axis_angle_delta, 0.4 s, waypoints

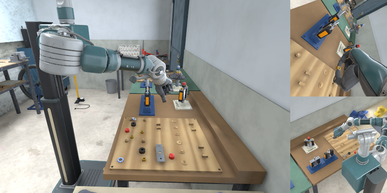R 549 -142 118, 35 -2 -94, 6 100 0, 2, tips 18 34 106, 20 57 108, 6 45 63, -10 42 56, -22 42 50. Base. Camera 498 -869 440, -6 92 -38, 100 7 1

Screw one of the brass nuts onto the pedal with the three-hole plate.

position: -4.3 14.3 3.4; rotation: 0.02 0.02 -1.00 11.5; gripper: 0.0; thumb: 0.0 0.7 -0.3; index: 0.1 -0.8 -0.4; middle: 0.0 0.0 0.0; ring: 0.0 -0.1 0.1; little: 0.1 0.0 0.0
base: 0.0 0.0 0.0
